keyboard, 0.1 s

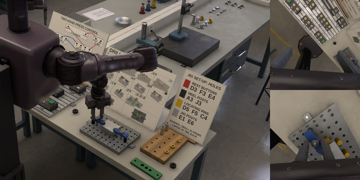R -82 1197 1495, 0 100 0, 92 0 39, 29. L -412 821 1696, 0 100 0, 99 0 14, 110. Base. Camera 1274, 5 57 82, 100 -8 0

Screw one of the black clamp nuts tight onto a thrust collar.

R> r7
